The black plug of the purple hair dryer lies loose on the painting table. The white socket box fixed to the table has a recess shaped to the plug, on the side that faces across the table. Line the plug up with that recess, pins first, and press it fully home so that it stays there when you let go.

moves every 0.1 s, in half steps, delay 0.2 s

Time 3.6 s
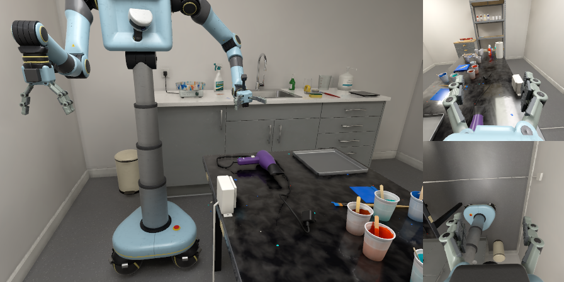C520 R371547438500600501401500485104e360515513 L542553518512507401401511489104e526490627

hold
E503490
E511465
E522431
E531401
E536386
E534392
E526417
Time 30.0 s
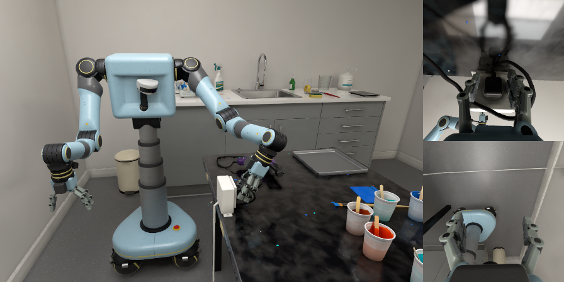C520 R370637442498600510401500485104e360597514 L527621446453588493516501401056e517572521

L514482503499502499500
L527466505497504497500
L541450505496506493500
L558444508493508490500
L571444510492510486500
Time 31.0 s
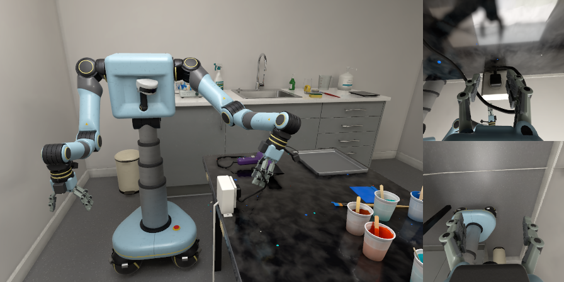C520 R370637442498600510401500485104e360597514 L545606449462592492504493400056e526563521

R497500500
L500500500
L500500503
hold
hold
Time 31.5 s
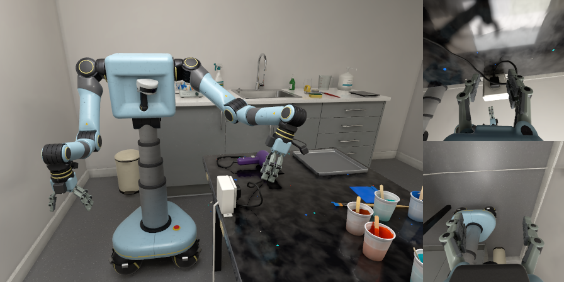C520 R370637442498600510401500485104e360597514 L550604449466593490503491400057e527563521

hold
hold
L500498500
hold
hold
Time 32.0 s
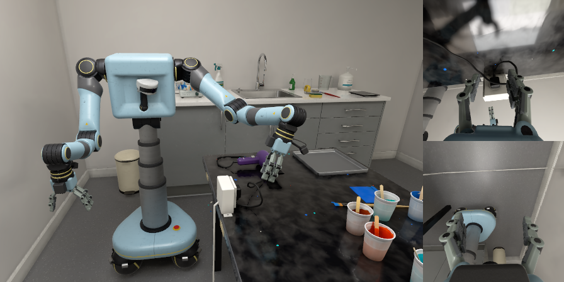C520 R370637442498600510401500485104e360597514 L549604449466593490503491400057e527563522

hold
hold
hold
hold
hold
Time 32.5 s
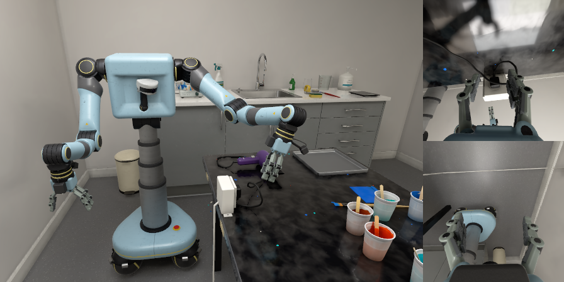C520 R370637442498600510401500485104e360597514 L549603449466593490503491400056e527563521

done
